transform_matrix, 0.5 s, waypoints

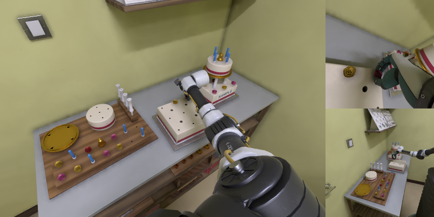R 504 -648 112, 1 -1 -100, 79 -61 1, 21, tips 15 28 124, 24 63 125, 6 64 125, -10 43 56, -22 42 51. Base. Head -41 44. Camera 53 -60 717, 54 -47 -70, -66 -76 0
matrix: 0.607 0.795 0.013 0.504 0.795 -0.607 -0.006 -0.648 0.003 0.014 -1.000 0.112; gripper: 0.021; thumb: 0.015 0.028 0.124; index: 0.024 0.063 0.125; middle: 0.006 0.064 0.125; ring: -0.010 0.043 0.056; little: -0.022 0.042 0.051
base: 0.000 0.000 0.000
head: -0.715 0.766

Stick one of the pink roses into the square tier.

gripper: 0.038; thumb: 0.016 0.018 0.124; index: 0.024 0.072 0.126; middle: 0.006 0.072 0.125; ring: -0.010 0.042 0.061; little: -0.022 0.040 0.055
head: -0.714 0.766
